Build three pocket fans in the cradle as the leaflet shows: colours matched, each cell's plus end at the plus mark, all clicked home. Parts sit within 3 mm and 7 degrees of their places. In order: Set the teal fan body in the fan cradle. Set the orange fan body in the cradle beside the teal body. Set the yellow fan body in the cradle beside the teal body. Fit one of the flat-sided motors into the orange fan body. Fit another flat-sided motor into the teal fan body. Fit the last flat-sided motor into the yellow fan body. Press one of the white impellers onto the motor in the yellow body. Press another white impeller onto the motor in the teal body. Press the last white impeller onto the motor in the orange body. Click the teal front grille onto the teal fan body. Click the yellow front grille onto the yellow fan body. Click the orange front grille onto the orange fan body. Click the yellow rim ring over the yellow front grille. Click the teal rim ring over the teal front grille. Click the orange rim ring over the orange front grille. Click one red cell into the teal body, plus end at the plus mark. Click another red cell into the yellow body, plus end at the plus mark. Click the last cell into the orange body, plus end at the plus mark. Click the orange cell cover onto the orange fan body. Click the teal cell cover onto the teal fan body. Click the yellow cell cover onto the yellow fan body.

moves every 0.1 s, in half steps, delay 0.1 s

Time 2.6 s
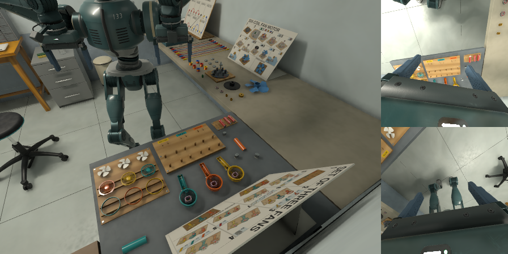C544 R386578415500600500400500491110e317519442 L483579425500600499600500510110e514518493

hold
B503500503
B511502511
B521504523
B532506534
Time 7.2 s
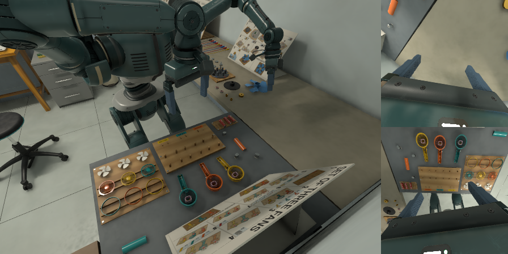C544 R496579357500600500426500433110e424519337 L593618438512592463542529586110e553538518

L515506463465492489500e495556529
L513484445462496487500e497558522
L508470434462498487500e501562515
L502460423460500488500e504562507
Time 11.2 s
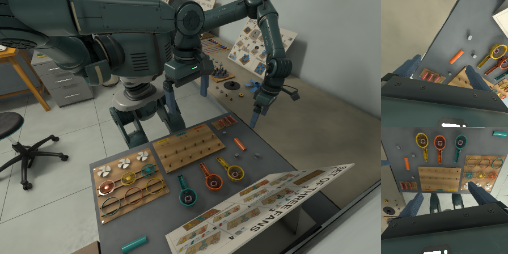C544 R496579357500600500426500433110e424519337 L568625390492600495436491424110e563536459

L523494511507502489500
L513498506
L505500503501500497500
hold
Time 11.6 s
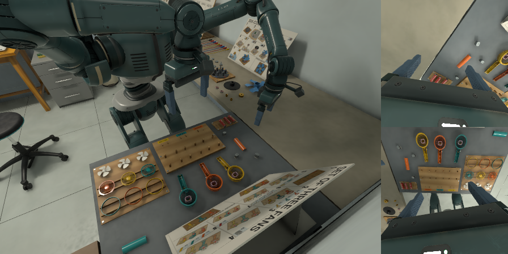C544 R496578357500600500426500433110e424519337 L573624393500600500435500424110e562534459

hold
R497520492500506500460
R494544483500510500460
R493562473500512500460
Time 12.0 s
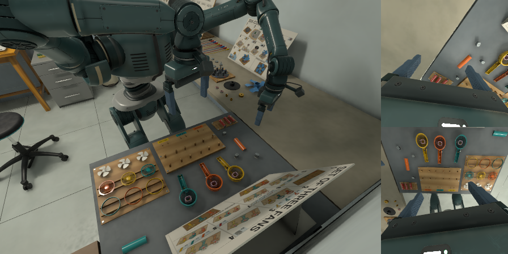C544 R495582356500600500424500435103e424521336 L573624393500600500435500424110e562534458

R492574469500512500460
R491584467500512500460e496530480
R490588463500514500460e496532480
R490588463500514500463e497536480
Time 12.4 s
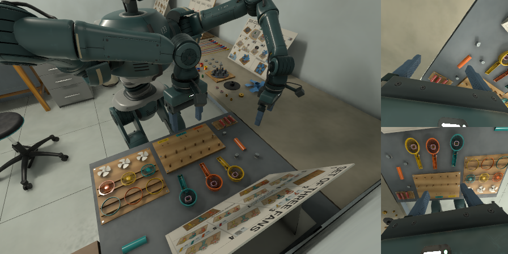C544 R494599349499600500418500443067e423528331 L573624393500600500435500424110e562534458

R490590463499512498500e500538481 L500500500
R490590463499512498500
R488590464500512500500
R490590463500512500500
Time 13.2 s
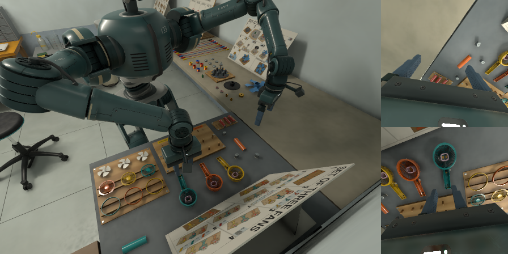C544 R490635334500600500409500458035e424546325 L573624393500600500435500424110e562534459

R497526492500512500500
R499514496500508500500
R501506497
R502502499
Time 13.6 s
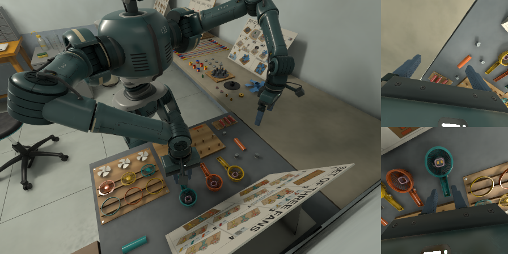C544 R489642332500600501406500467035e425550324 L573624393500600500435500424110e562534459

hold
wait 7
R498500501
hold
hold
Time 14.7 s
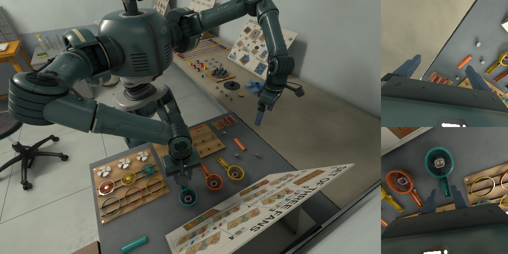C544 R489642332500600500406500467035e425550324 L573624393500600500435500424110e562534459

hold
R497512499e494518496
R497524497499502498500e494532494
R497532497e499528496
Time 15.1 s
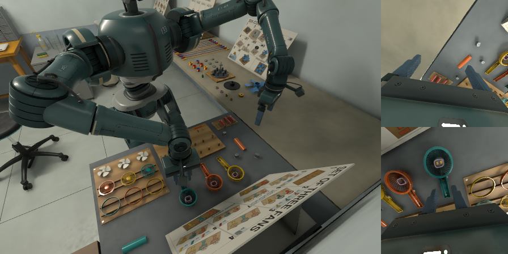C544 R489645332500600500406500467035e424554323 L573624393500600500435500424110e562534459

R499530498e508522499
R500524500e506514500
R500516500e502510499
R500508500
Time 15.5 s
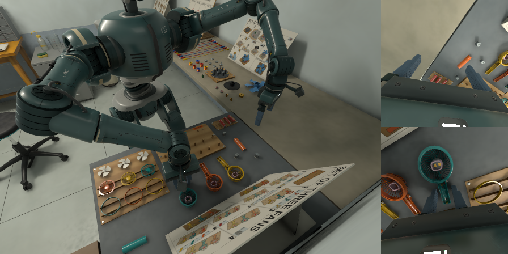C544 R489650331500600500405500467035e425557323 L573624393500600500435500424110e562534459

R500504500
hold
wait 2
R500500500500500500466
hold
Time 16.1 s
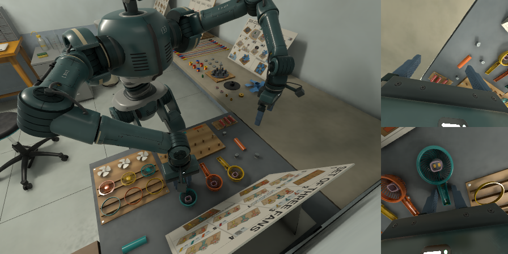C544 R489650331501600500405501467035e425558323 L573624393500600500435500424110e562534458

hold
hold
hold
hold
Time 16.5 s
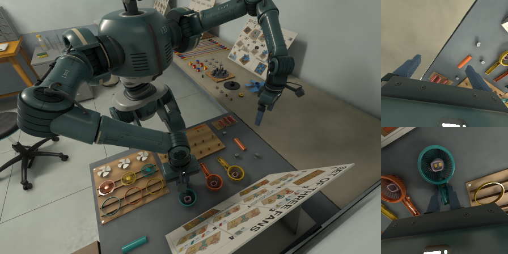C544 R489650331501600500405501467019e425558323 L573624393500600500435500424110e562534458

R501488502
R501468502
R501458516500498500500
R501462548501496502500
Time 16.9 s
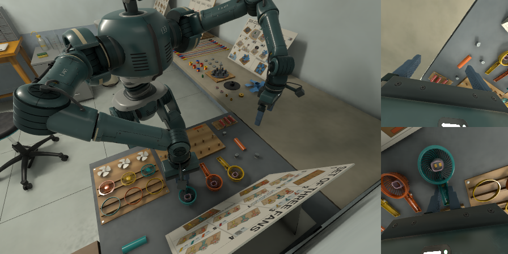C544 R489645333501600500406501467019e424555323 L573624393500600500435500424110e562534458

R504472577501494502500
R506482589500494500500
R506490595500494500500
R505492597500494500500e548484518
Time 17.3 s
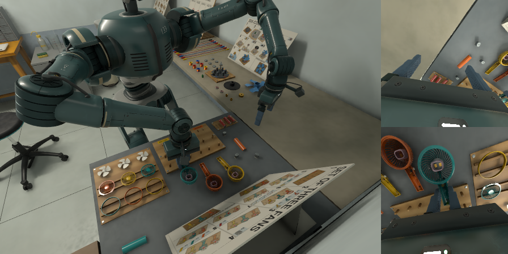C544 R490641351500600500407500463019e429551325 L573624393500600500435500424110e562534458

R505494597500494500500
R505494597503494501500
R504496589503494501500
R504500575500492500500
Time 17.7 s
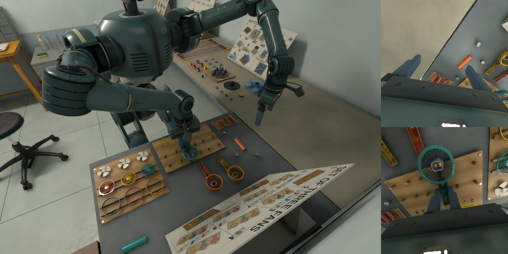C544 R491639370500600500409500459019e438549328 L573624393500600500435500424110e562534459

R502504556500492500500
R502506537502494499500
R501508521502496499500
R501506508
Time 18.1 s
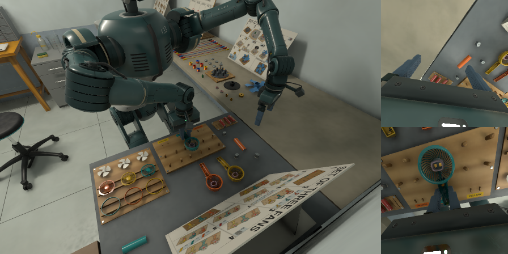C544 R491640381500600500411500455019e446550332 L573624393500600500435500424110e562534459

hold
hold
R500500500
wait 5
R502508499
R503516497
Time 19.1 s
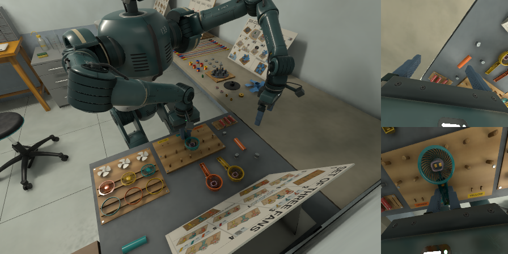C544 R491641381500600500411500454019e447551333 L573624393500600500435500424110e562534459

R503522497
R502522499
R500520500
R500516500
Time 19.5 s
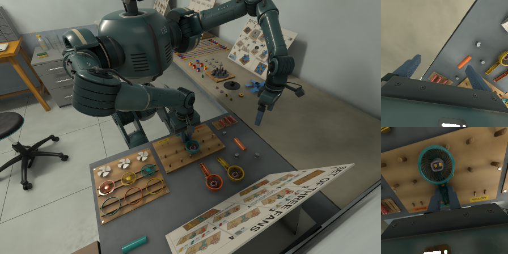C544 R492646381500600500411500454019e448554333 L573624393500600500435500424110e562534459

R500510500
R500506500
hold
hold
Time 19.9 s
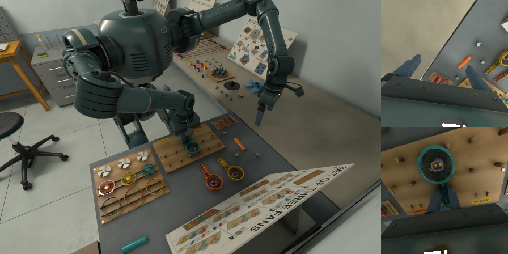C544 R492648381500600500411500454019e449555333 L573624393500600500435500424110e562534459

R500502500500500500515
hold
hold
hold
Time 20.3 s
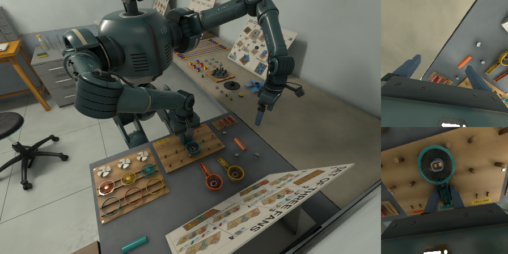C544 R492648381500600499411500454033e449555333 L573624393500600500435500424110e562534459

R500496500
R500476500
R502456493e486466496
R516452467
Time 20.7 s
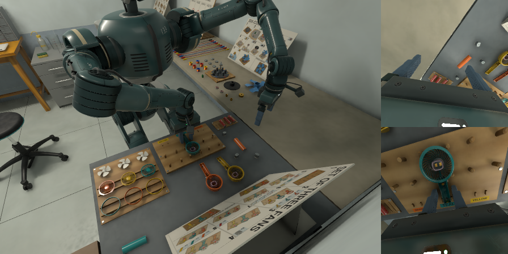C544 R492644381500600500411500454034e448554333 L573624393500600500435500424110e562534459

R531460441500502500500
R541476419
R546490409500502500500
R549500406
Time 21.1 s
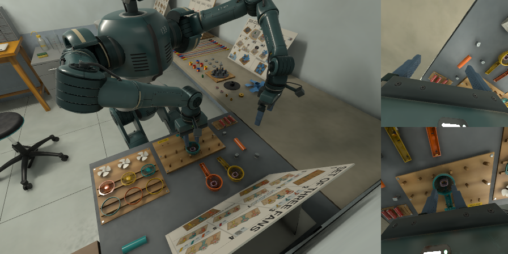C544 R499637367500600500411500455034e443549331 L573624393500600500435500424110e562534459

R547506406498502501500
R539514420498504501500
R530518439e509514503
R519520462
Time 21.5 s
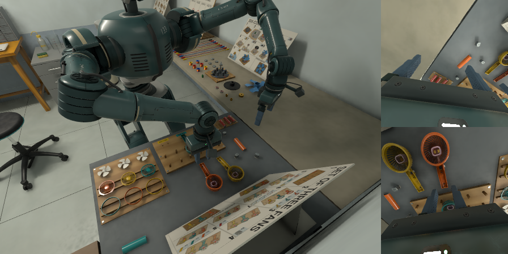C544 R508639349499600500410500457034e442554330 L573624393500600500435500424110e562534459

R510520480499502498500
R506514492
R501508497
hold
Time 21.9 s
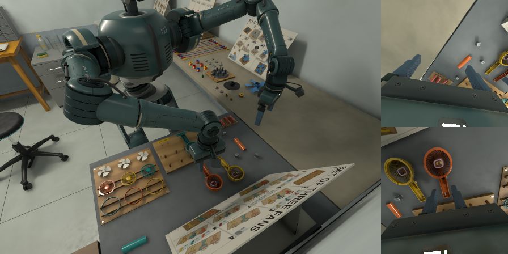C544 R510642344500600500409500458034e444557330 L573624393500600500435500424110e562534459

hold
hold
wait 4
R502512499500502500500
R502524499
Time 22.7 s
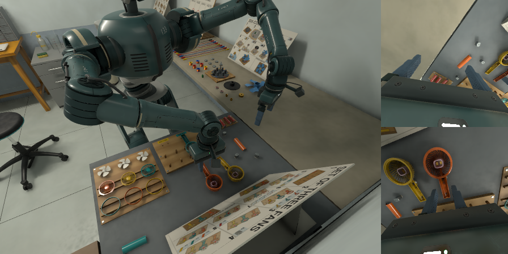C544 R510643344500600500409500458034e444557330 L573624393500600500435500424110e562534459

R502530499
R499528498
R498522501
R500514500
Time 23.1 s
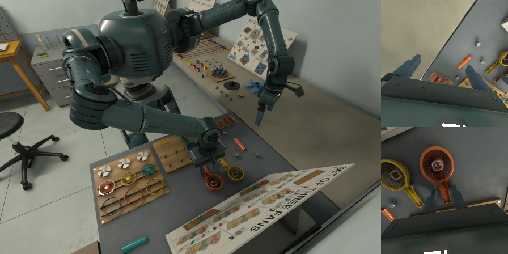C544 R510649344500600500409500459034e445560331 L573624393500600500435500424110e562534459

R500508500
R500504500
hold
hold
R500500500500500500466
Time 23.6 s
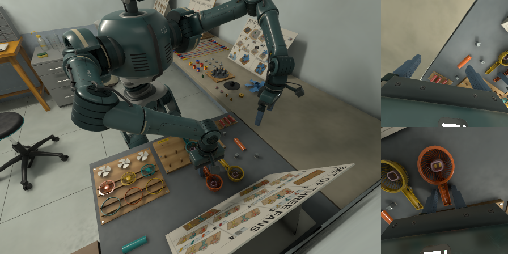C544 R511650344500600500409500459034e445562331 L573624393500600500435500424110e562534459

hold
hold
hold
R500496500
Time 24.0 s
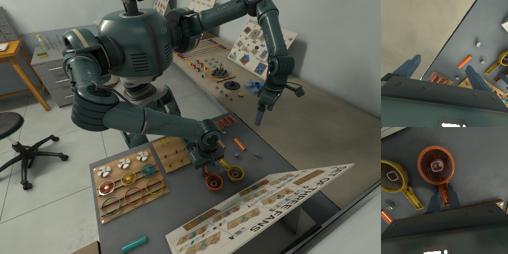C544 R511650344500600500409500459019e445562331 L573624393500600500435500424110e562534459

R501478502
R502458506
R500450525
R500450551501498502500
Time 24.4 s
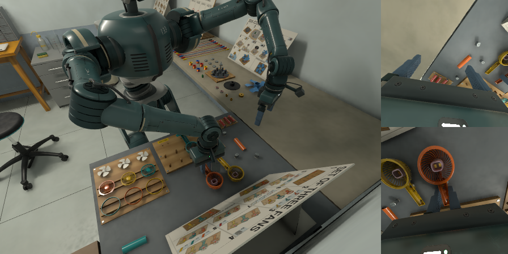C544 R511646345501600500409500459019e445559330 L573624393500600500435500424110e562534459

R503462573
R502480588
R502492596500498500500
R502498596e541488528
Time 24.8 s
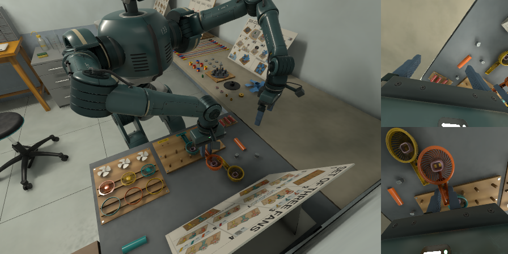C544 R511638359500600500409500458019e448553333 L573624393500600500435500424110e562534459

R504500596500498500500e545490534
R503504592e543496534
R501508580502498499500e538502532
R500510563502496499500
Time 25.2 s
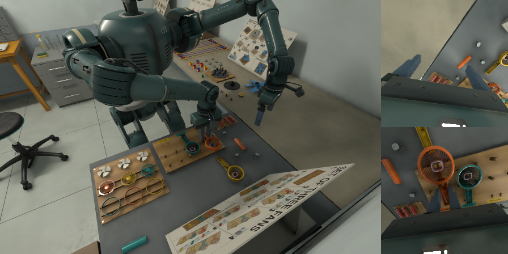C544 R512638380500600499410499457019e458552340 L573624393500600500435500424110e562534458

R500512544
R502514525
R501510510500498500500
R499506503
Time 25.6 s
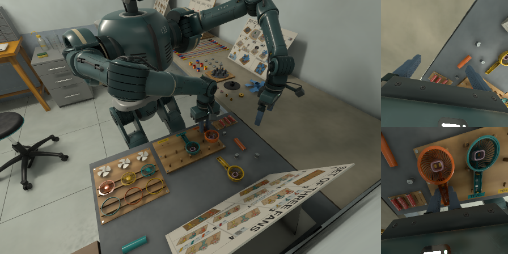C544 R512641391500600500411500455019e463553345 L573624393500600500435500424110e562534459

hold
hold
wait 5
R500506500
R500514500
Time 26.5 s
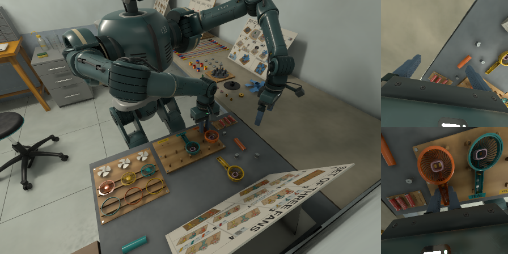C544 R512641391500600500411500454019e463554345 L573624393500600500435500424110e562534459

R500520500
R500522500
R500520500
R500514500
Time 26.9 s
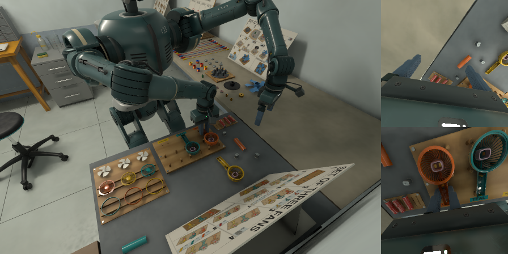C544 R512645391500600500411500454019e464556345 L573624393500600500435500424110e562534459

R500508500
R500506500
hold
hold
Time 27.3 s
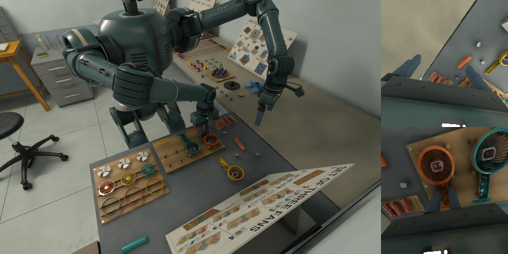C544 R512648391500600500411500455019e464557346 L573624393500600500435500424110e562534459

R500500500501500502515
hold
hold
hold
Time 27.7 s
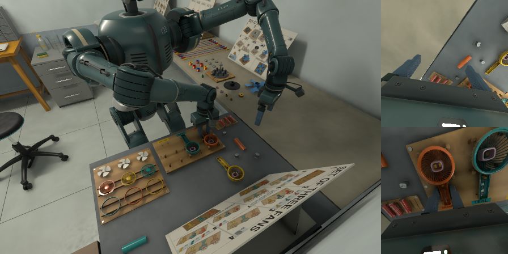C544 R512648391499600500411499455032e464557346 L573624393500600500435500424110e562534459

R500496500
R500476500
R504454492
R516452465499498498500
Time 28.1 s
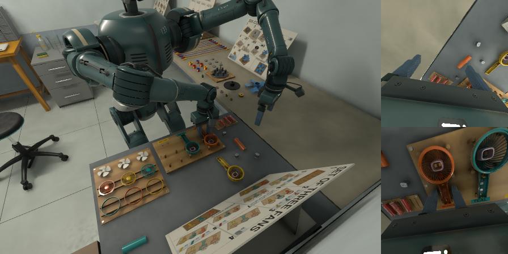C544 R512645391499600500411499455034e464556345 L573624393500600500435500424110e562534459

R529462436500496500500
R539478413500496500500
R544490403500496500500
R545500401500494500500
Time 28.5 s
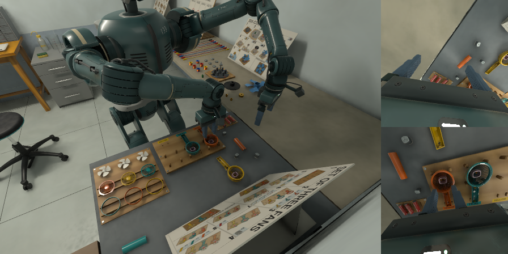C544 R517637378500600500412500453034e459553341 L573624393500600500435500424110e562534459

R544506403498494501500
R537514416498494501500
R530518433499494498500
R518520458499494498500
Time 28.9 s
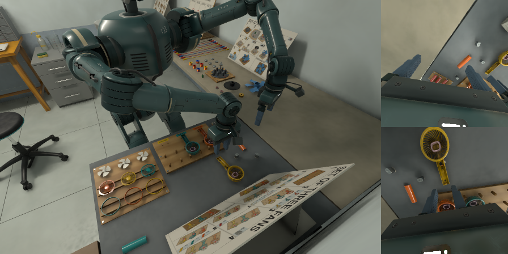C544 R526638358499600500414499449034e459559340 L573624393500600500435500424110e562534459

R510520480
R506514492497498499500
R501508497
hold
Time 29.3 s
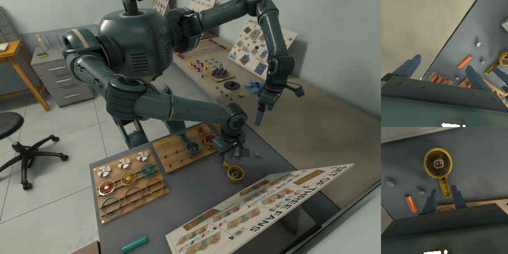C544 R529642352500600500416500446034e460563341 L573624393500600500435500424110e562534459

hold
hold
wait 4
R500512500
R500524500
